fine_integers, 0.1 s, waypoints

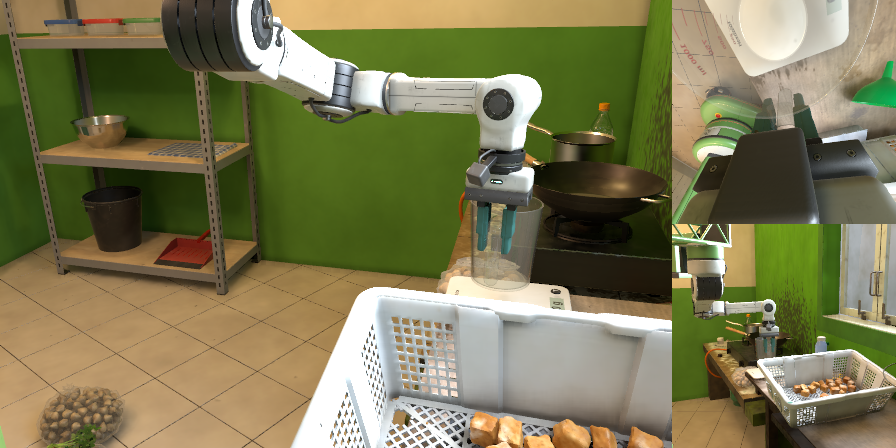R 728 -78 164, -3 -2 -100, 60 -80 0, 26. Camera 100 -743 530, 43 83 -35, 88 -47 -2
72761,-7784,16397,29727,9906,-454,2593

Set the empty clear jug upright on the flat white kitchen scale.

73306,-7349,12474,29748,9914,-48,24
